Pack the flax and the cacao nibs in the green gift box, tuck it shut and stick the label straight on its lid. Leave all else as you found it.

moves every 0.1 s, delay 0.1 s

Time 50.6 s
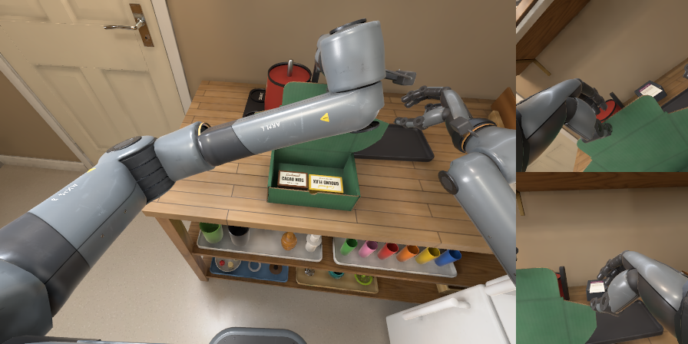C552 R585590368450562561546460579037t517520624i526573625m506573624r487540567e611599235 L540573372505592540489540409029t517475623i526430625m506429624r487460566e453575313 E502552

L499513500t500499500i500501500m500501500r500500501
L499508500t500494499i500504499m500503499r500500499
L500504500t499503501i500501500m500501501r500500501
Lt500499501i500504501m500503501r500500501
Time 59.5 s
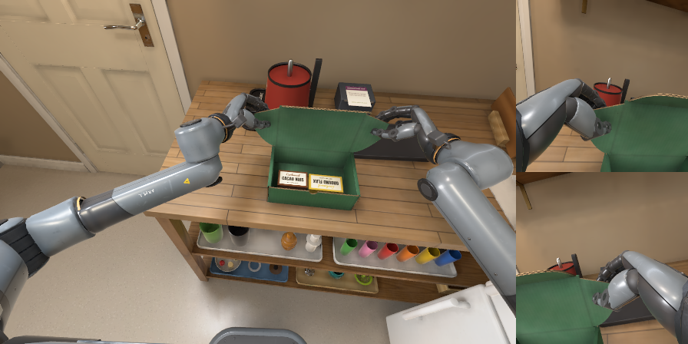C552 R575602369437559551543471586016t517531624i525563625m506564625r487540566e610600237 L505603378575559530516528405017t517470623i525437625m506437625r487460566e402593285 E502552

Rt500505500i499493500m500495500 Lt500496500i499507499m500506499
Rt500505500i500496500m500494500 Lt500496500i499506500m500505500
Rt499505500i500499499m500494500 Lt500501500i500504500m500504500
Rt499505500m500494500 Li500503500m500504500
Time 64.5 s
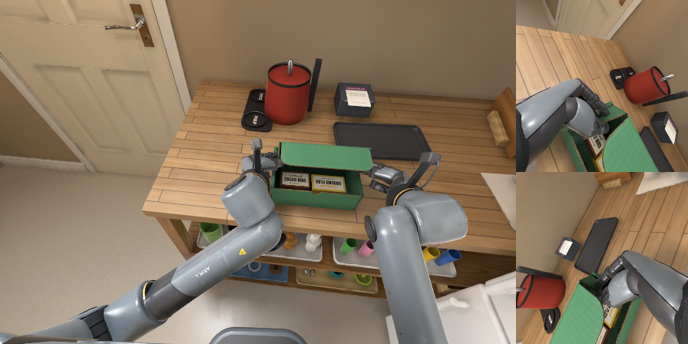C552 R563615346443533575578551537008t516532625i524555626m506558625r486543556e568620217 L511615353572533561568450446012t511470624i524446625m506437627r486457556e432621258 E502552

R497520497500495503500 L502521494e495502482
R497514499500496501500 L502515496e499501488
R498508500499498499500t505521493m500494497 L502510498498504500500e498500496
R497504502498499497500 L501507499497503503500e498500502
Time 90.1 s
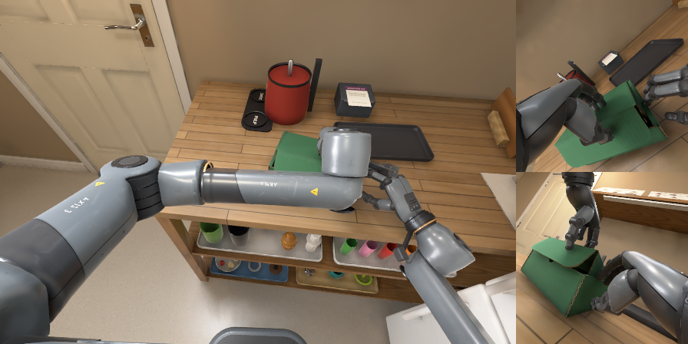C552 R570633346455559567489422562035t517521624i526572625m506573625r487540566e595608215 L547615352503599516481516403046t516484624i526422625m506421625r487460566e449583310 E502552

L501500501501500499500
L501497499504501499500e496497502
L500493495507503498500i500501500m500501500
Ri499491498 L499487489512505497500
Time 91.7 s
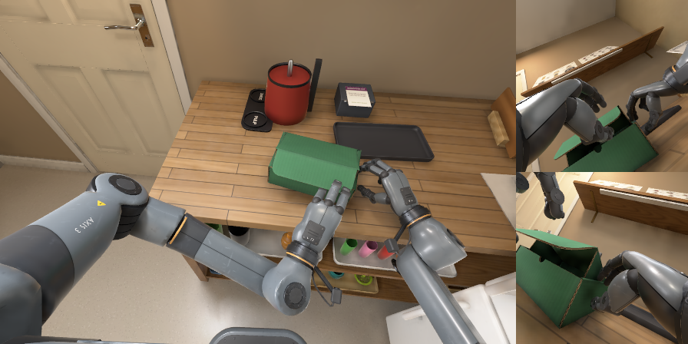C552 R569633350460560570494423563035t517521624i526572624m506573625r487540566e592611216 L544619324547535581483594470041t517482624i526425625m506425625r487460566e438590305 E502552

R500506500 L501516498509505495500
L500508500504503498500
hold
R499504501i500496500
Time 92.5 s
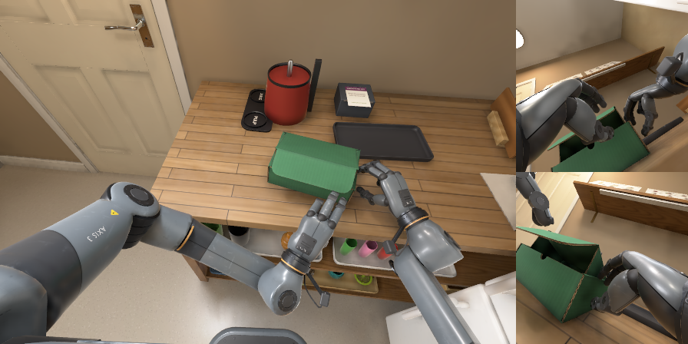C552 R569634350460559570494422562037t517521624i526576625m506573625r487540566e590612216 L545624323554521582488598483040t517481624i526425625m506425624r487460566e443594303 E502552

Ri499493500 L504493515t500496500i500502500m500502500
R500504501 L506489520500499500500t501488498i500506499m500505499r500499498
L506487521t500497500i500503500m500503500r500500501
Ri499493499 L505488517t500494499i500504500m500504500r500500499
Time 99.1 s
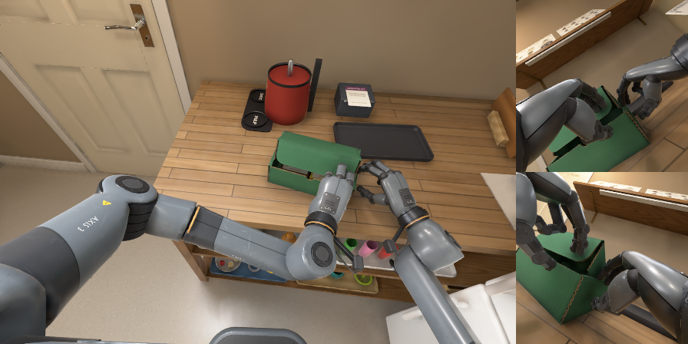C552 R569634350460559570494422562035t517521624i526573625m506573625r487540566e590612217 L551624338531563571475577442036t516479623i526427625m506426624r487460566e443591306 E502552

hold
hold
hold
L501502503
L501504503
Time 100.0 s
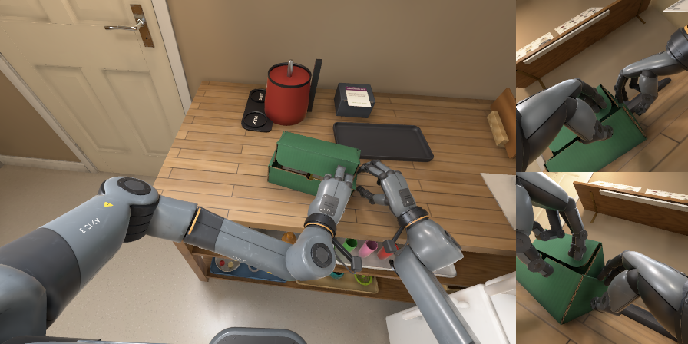C552 R569634350460559570495422562035t517521624i526573625m506573625r487540566e590612217 L551626338531564570474577441036t516479623i526427625m506425624r487460566e444592305 E502552

L500509502
L500508501m500499501
L500507501
L500505501
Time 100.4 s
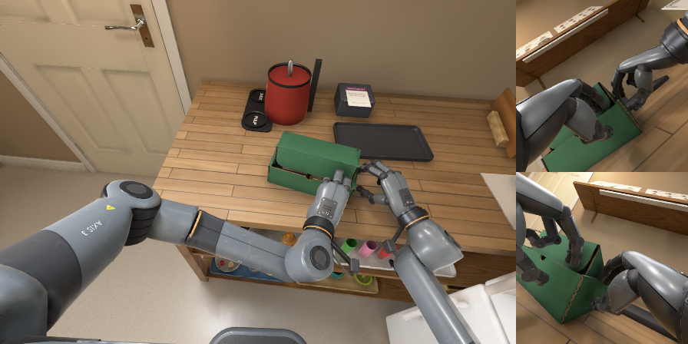C552 R569634350460559570495422562035t517521624i526573625m506573625r487540566e590612217 L551629338531564570474577441036t516479623i526427625m506425625r487460566e444593304 E502552

hold
hold
Ri499491498
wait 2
L501502502
L501503502m500499500
L501504503
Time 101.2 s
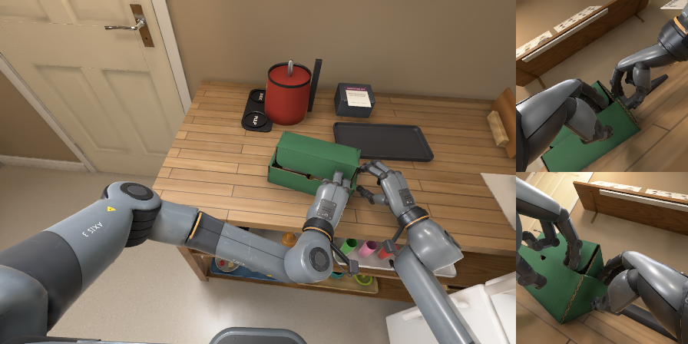C552 R569634350460559570494422562035t517521624i526573624m506573625r487540566e590612217 L551631338531564570474577441036t516479623i526427625m506425625r487460566e444593304 E502552

L501505503
R500504500 L501505503
R500501500 L501505503
R500495501
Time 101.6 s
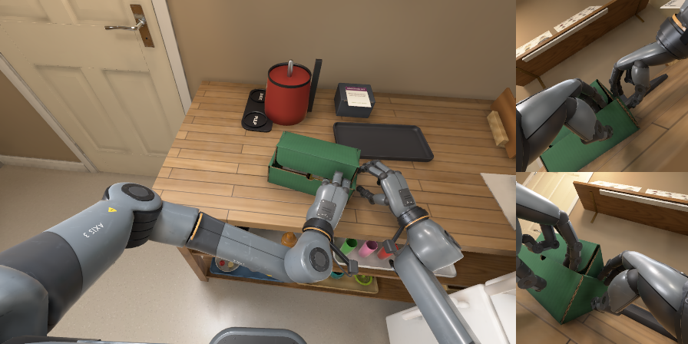C552 R569634350461559570494422562035t517521624i526573624m506573625r487540566e590612217 L551631339531564571474577442037t516479623i526426625m506425625r487460566e445594304 E502552

R500487501i499491499 Li500502500
R501476502499500500500i500496500
R501466505498500500500i500505501 Li500503500
R500459511497499501500i501508501
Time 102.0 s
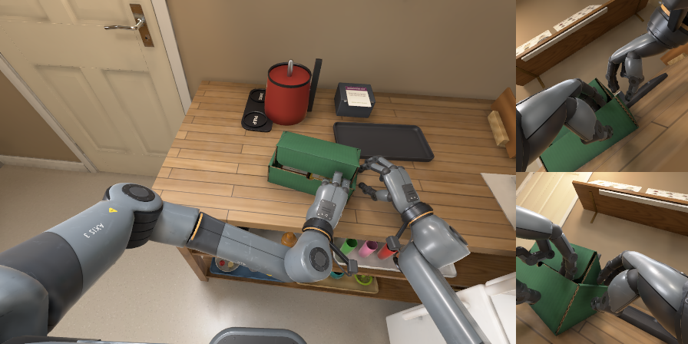C552 R570628350461560570494423564031t517521624i525564623m506573625r487540566e594609216 L551632339531564571474577441037t516479623i526425625m506425625r487460566e445594303 E502552

R497457516497497501500i501507501 Li500504499
R488465521497496501500
R479476524497495501500 Li500504499
R476493519498496500500i500501500
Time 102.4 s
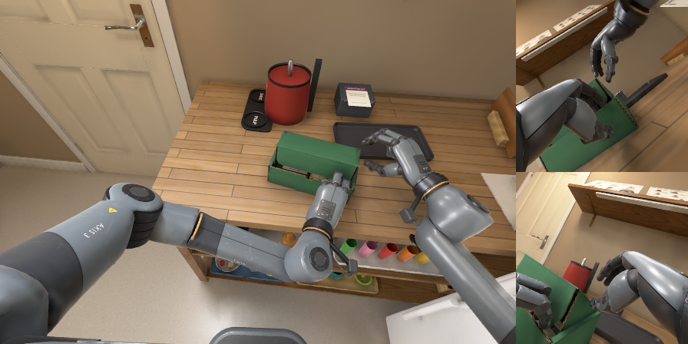C552 R568611357458563565493426567035t517521624i526572624m506573625r487540566e608600224 L551632339531564571474577441037t516479623i526426625m506425625r487460566e444594303 E502552

R479507511499498500500 Li500504500
R487514501
R495514496
R498512495 Lm500499500
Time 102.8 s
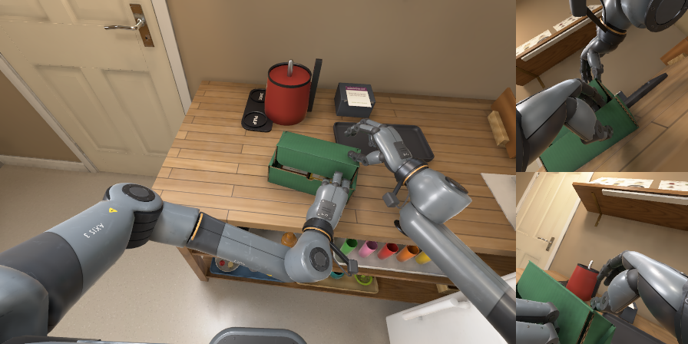C552 R559612362455564562491427568034t517522624i526573624m506573625r487540566e609601232 L551632339531564570474577441036t516479623i526426625m506426625r487460566e445594303 E502552

R499509496t500497500 Li500504499
R499506498t500496500 Li500504499m500497500
Rt500494500 Lm500496500
Lm500495501
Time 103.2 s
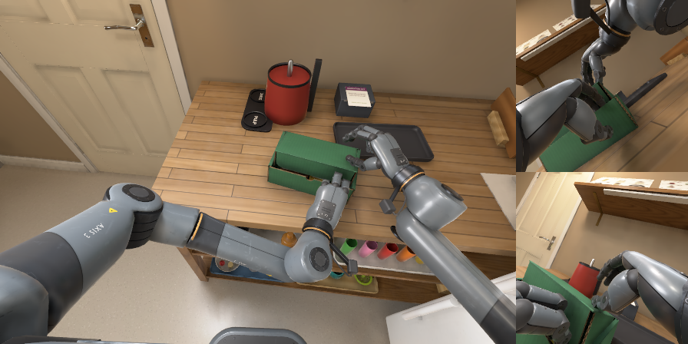C552 R558614360455564562491427568032t517525623i526573624m506573625r487540566e608602230 L551632339531564570474577441035t516479623i526427625m506428624r487460566e445594303 E502552

Rt500493500 Lm500494501
Rt500492500 Lm500493501
Rt500492501 L500498500
Rt500491501 L500495499m500493501
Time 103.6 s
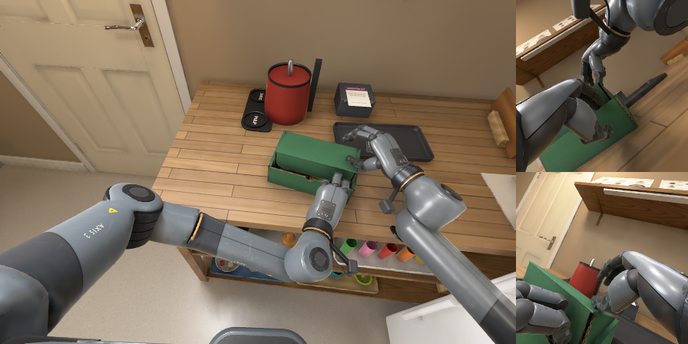C552 R558614360455564562490427568032t517524623i526573624m506573625r487540566e608602231 L551632339531564570474577441035t516479623i526427624m506428624r487460566e445594303 E502552

R501504499 L499491497m500492502e498496504
Rt500492501 L497487494e496495504
R501504499 L494485490e493496503
R501503499t499492501 L491482488499501501500i500498500e489494503
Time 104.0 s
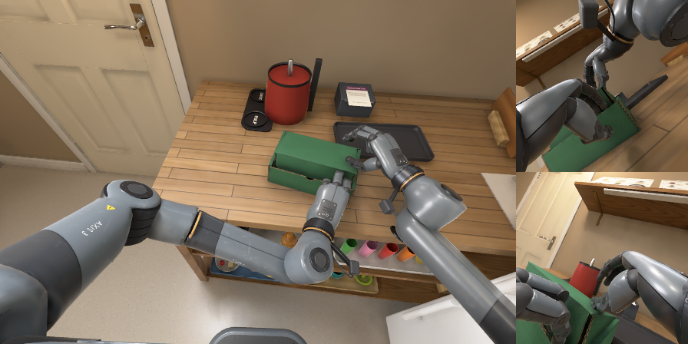C552 R558615360455564562491427568035t517522623i526573624m506573625r487540566e607602230 L551629337531564570474577441035t516479623i526430624m506425625r487460566e444593304 E502552

R501504499 L486476489496503504500m500502499e479487507
R500505498 L481468495493506507500t500497500i500501501m500504499e470477511
R499508497t499497500 L480463504489510509500t500495500i500503501m500510499e463465514
R499510497 L482461512486513510500i500504500m500506499e461456513
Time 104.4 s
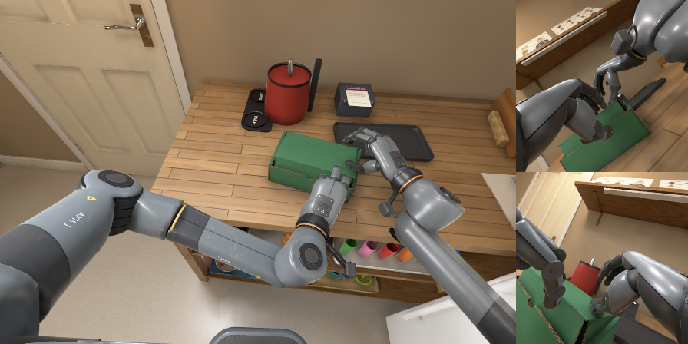C552 R558616360455564562491427568039t517518624i526573624m506573625r487540566e606603230 L545619333530570565467572438036t516478623i526428624m506423625r487460566e435587307 E502552

R500512498t499498500 L485461517485514509500t500496500i499506500m500505500e462451510
R500512498t499498500 L486461521486515507500t500496500i499506500m500505500e464445506
R500511499t499498500 L486463528487517505500i500505500
R500511499t499498500 L486466535488519502500t500497500i499506500m500505500
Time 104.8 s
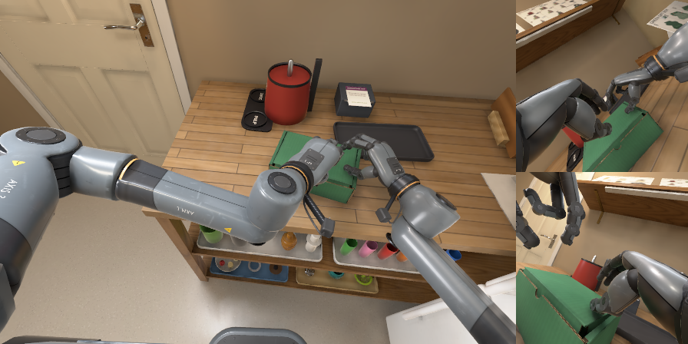C552 R558621359455564562491427568037t517519624i526573624m506573625r487540566e604605228 L538603339531585542445552435023t516473624i525435625m506431625r487460567e419566311 E502552

R500510500t499498500 L486473540490520499500t500496500i499506500m500505500
R500509500 L485481543493519496500t500496500i499506500m500505500
R500509501 L485493544497519494500t500496500i499506500m500505500
R500509502 L486505543499519493500t500496500i499506500m500505500
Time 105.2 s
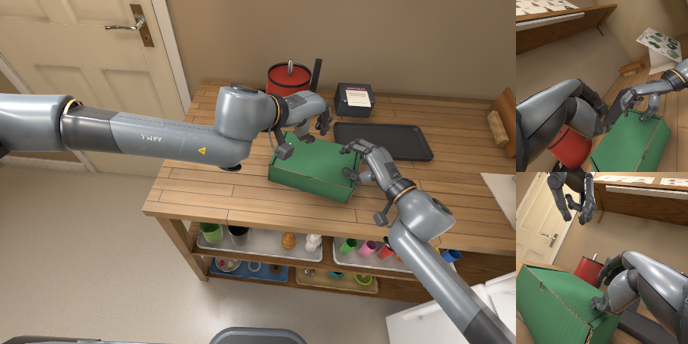C552 R558624358455564562491427568033t517524623i526573624m506573625r487540566e602607228 L532592354540590520427544448012t517469624i524442625m506437625r487460566e409546309 E502552

Rt498491501 L489515543500519491500t500496500m500505500
L493519543501518489500t500495500i500503499m500505500
R499506504t498488502 L496523540501516486500t500495500m500505500
Rt497487502 L499523534502513485500t500495500m500505500
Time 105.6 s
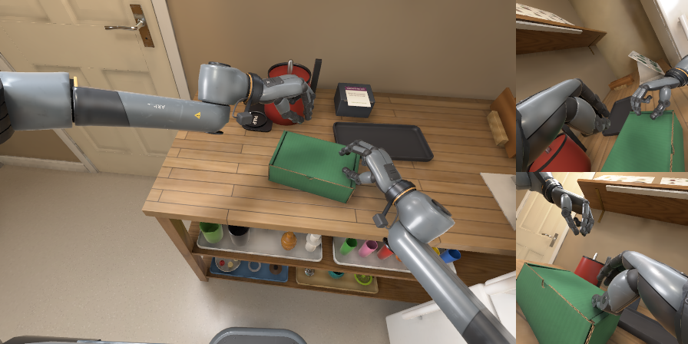C552 R558624358455564562490427568030t518526622i526573624m506573625r487540566e602607228 L528596371555583506421554469001t517464624i524448625m506444625r487460567e414543312 E502552

R500507503t497486502 L502520522502508487500t500498500m500501500
Rt497485502 L503515511502504491500t501489496i500506498m500505497r500500499
Rt497483502 L502509505502501495500t503476489i499513494m500511493r500500497
Rt497482501 Lt504472486i499515493m500513493
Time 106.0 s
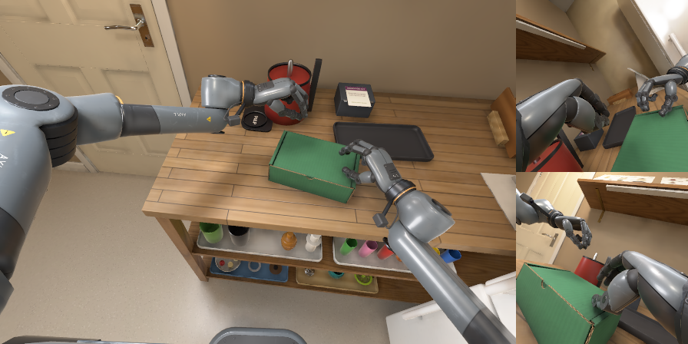C552 R558624358455564562490427568030t518527623i526573624m506573625r487540566e602607228 L529603380570572500429568482000t516459623i524448625m506448624r487460566e425556316 E502552

Rt497481501 L500501501500500500500t503482492i499511495m500507496r500500497
Rt496480501 L500501501t502491496i499506498m500503499r500500497
R500507502499500500500t496479501 Lt501499499i500502499m500499501r500500497
Rt496478501 Lt501501500i500501500m500498501r500500497
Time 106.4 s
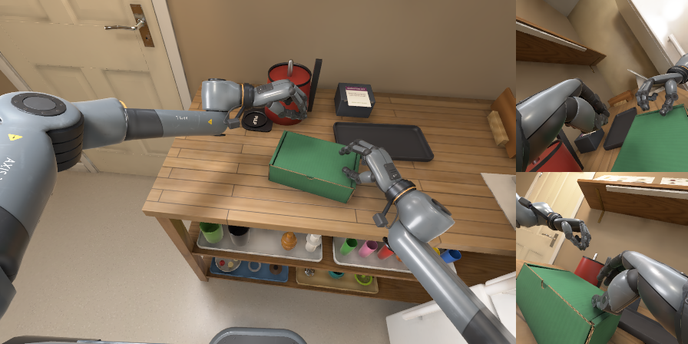C552 R558624358455564562490427568030t517526623i526573624m506573625r487540566e602607228 L529604381571571501430570483000t516457622i524449624m506450623r487460562e425558316 E502552

Rt496477501 Lm500498501r500499498
Rt497476501 Li500501500
Lr500499500
Rt497475501 L501501502r500499501
Rt496474500
Lr500500501
Rt496473500 L501501501m500501499
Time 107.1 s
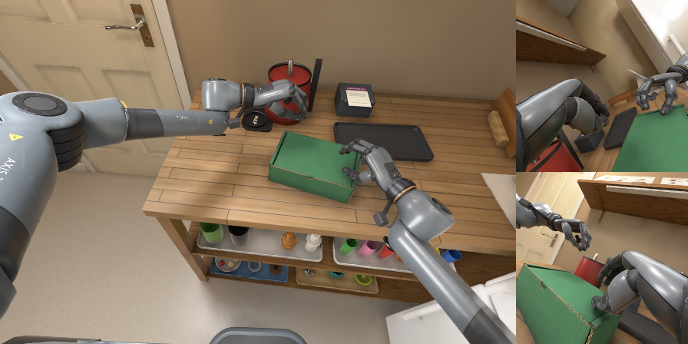C552 R558624358455564562490427568032t517524623i526573624m506573625r487540566e602607228 L529604381571571501430570482000t516459623i524448625m506448624r487458560e425558316 E502552

hold
Rt497472500 Li500502499m500501500
R500507501
R500504501t497471500
R501498501t499491501m500499500
R502491503498501500500t500505499i500496500m500495499r500500499
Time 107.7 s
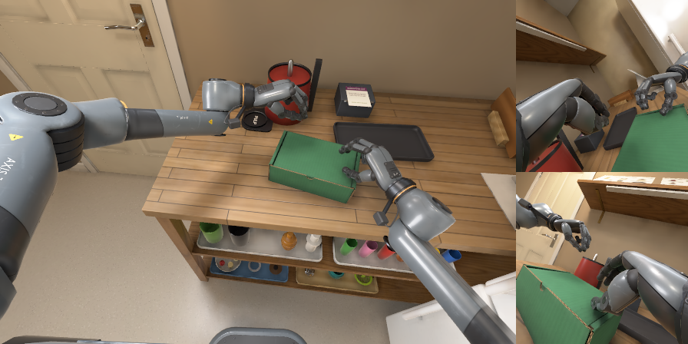C552 R558623359455564562490427568035t517521624i526573624m506573625r487540566e603606228 L529604381571571500430570482000t516460623i524448625m506449624r487459561e425558316 E502552

R505483508497502499500t501519495i499491498m500491497r500500497
R509477517496504497500t503533489i499485496m500485494
R513481526494508495500t502523493i499488497m500490497r500500497 L500500500
R517487536493511493500t499486504i501507502m500507503r500500503e522474538
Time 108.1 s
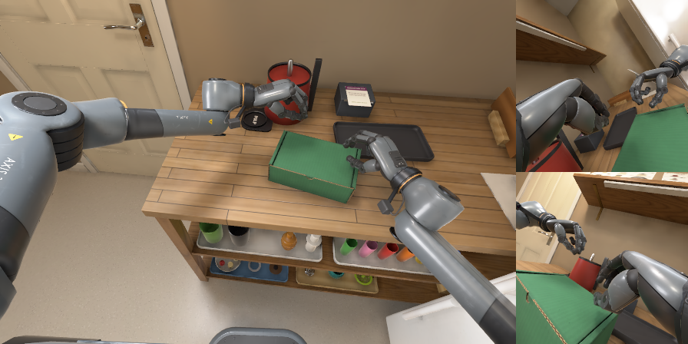C552 R560617362458568561491431571009t518538620i525563622m506563621r487540564e609601232 L529604381571571500430570482000t516460623i524448625m506449624r487459561e425558315 E502552

R519492542494514491500e516478543
R520494545496515490500 Lt501498500
R519496544499516490500m500503501
R519496543503516491500
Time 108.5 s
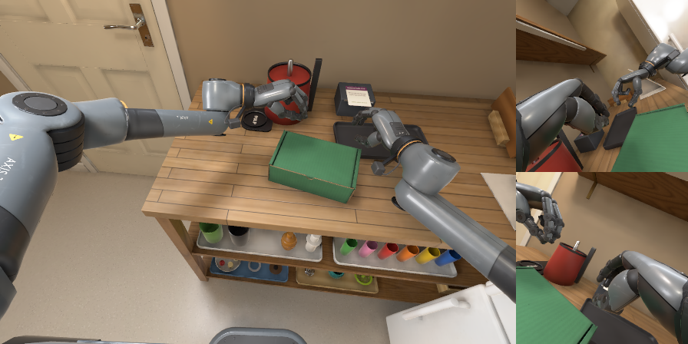C552 R569613379479577560498438578027t517526623i526570624m506569624r487540567e615592250 L529604381571571500430570482000t516460623i524448625m506449624r487459561e425558315 E502552

R519497541505515491500
R520498540506514492500
R519499537507511493500e470516527
R517500534508508494500e470514524 Lt501497499i500503499
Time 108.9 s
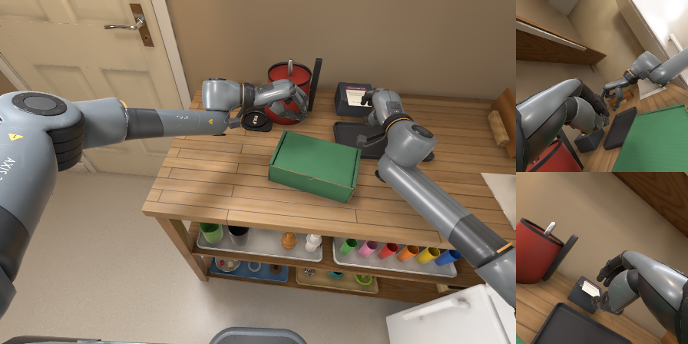C552 R578612398502574567506433574030t517524623i526570624m506570625r487540567e606599264 L529604381571571500430570482000t516459623i524448625m506449624r487459561e425558315 E502552

R513499527508505495500
R508501517506503497500
R505501508
R502501503 Li500502499
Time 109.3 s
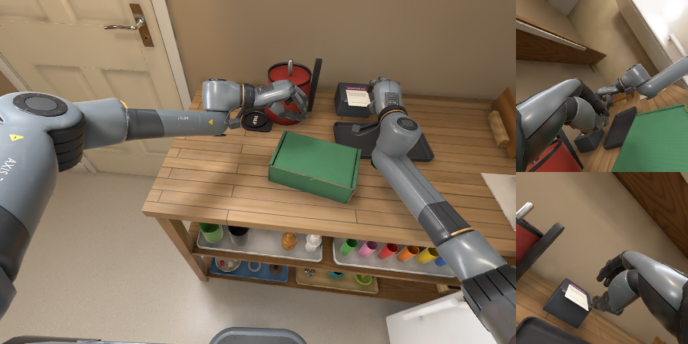C552 R584612410513567573507425566030t517524623i526570624m506570625r487540567e594604272 L529604381571571500430570482000t516459623i524448625m506449624r487459561e425558315 E502552

R500500500501500500500 Lt500498499
hold
Li500502500
hold
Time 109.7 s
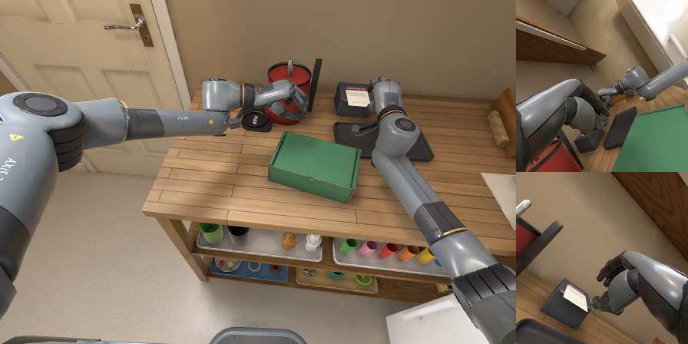C552 R585612411514566574507425565030t517524623i526570624m506570625r487540567e593605273 L529604381571571500430570482000t516459623i524448624m506449624r487459561e425558315 E502552

E491499
Lt501497500i500503499 E467495
E437490
E414487
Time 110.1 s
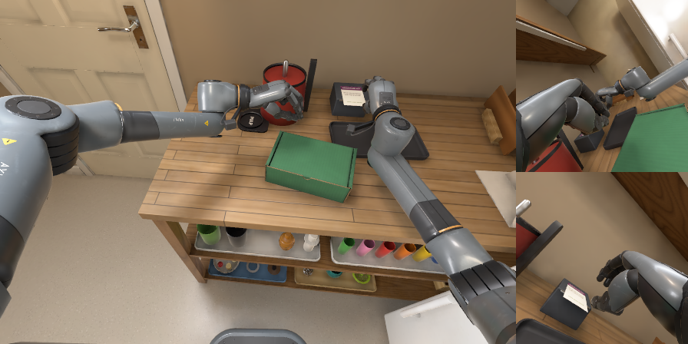C552 R578612414511566575504425565030t517524623i526570624m506570625r487540567e591605276 L523604382571571503431570480000t516460623i524449625m506449624r487459561e422558312 E500552

Lt501497499i500502499 E411486
E430489
Lt501497499
hold
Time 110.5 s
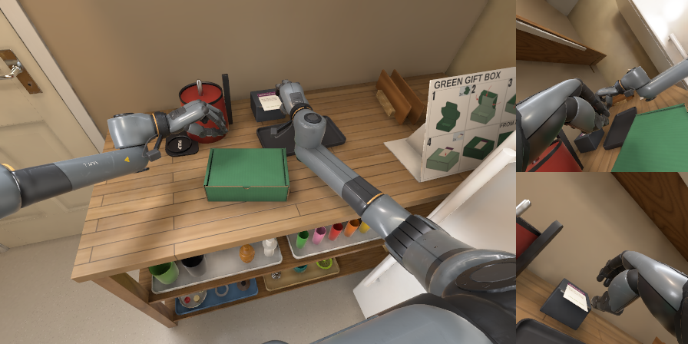C549 R511613429484566574482425563030t517524623i526570624m506570625r487540567e571606304 L471605380565571527442570457000t516459623i524448625m506449624r487459561e400559280 E479549

hold
hold
hold
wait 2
R500503502 Li500502499
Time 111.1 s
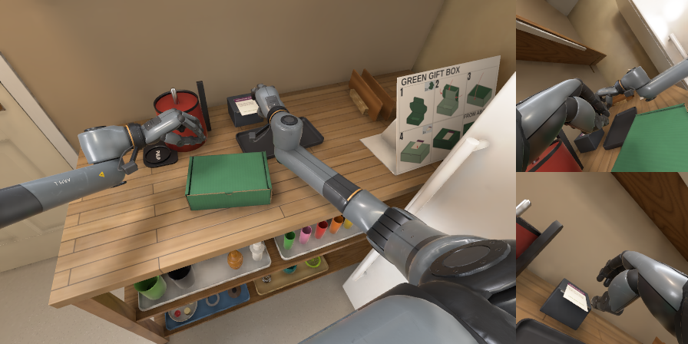C548 R499613429480566573478425562030t517524623i526570624m506570625r487540567e567606308 L462605378563571531445570454000t516459623i524448625m506449624r487459561e398559273 E476548

R499508504 Lt501498499
R498515506
R497521509501499500500
R496524510e476506499
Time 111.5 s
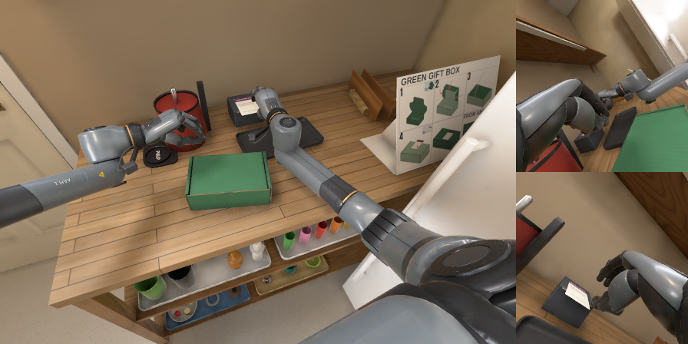C548 R498617431480566573478425562030t517524623i526570624m506570625r487540567e563607308 L462605378563571531445570454000t516459623i524448625m506449624r487459561e398559273 E476548

R494526510499499500500e491495509
R493521511e504484519
R494516513i500499500e506479523
R495510514500499501500e501479522
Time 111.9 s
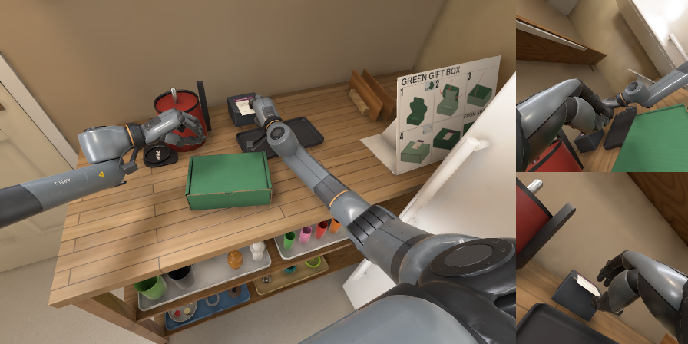C548 R496627435479566572477425562030t517524623i526570624m506570625r487540567e558606311 L462605378563571531445570454000t516459623i524448624m506449624r487459561e398559273 E476548

R494505514t500502500i500499500m500499500
R493501513t500504500r500500499
R495499512t500501500i500499500m500499500r500500499
R497499510t500503500m500498500
